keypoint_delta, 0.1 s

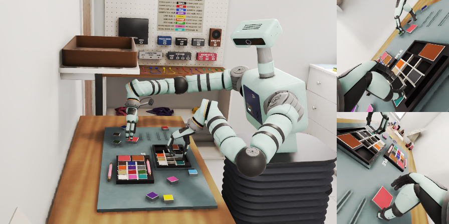R -128 580 1442, 0 100 0, -13 0 -99, 63, tips 13 2 105, 18 77 105, 3 77 105. L 68 567 1250, 0 100 0, 100 0 2, 27, tips 13 -19 105, 18 -58 105, 3 -59 106. Base. Camera 626, 2 31 95, 100 -5 0

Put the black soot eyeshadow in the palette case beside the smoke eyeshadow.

R500500500500500505499500496t500500500i500500500m500500500 L496503548483501502514501498t500494499i500502500m500502499 B500500500
